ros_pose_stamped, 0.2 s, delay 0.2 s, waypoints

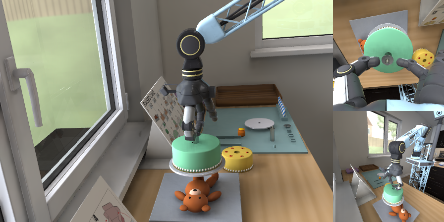R 699 552 986, 0 2 -100, 18 -98 -2, 40, tips 0 -33 158, 30 124 158, 0 30 160, -30 125 157. Camera 235 1447 1398, 51 -81 -31, -86 -51 -9
pose: {position: {x: 0.6986, y: 0.5521, z: 0.9861}, orientation: {x: -0.996, y: -0.088, z: -0.001, w: 0.008}}
gripper: {position: 0.0402}
thumb: {thumb_x: 0.0000, thumb_y: -0.0331, thumb_z: 0.1576}
index: {index_x: 0.0303, index_y: 0.1242, index_z: 0.1575}
middle: {middle_x: 0.0000, middle_y: 0.0305, middle_z: 0.1603}
ring: {ring_x: -0.0303, ring_y: 0.1245, ring_z: 0.1571}

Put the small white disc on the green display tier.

pose: {position: {x: 0.6987, y: 0.5500, z: 1.0012}, orientation: {x: -0.996, y: -0.088, z: -0.001, w: 0.008}}
gripper: {position: 0.0406}
thumb: {thumb_x: 0.0000, thumb_y: -0.0333, thumb_z: 0.1580}
index: {index_x: 0.0303, index_y: 0.1243, index_z: 0.1576}
middle: {middle_x: 0.0000, middle_y: 0.0311, middle_z: 0.1602}
ring: {ring_x: -0.0303, ring_y: 0.1238, ring_z: 0.1576}
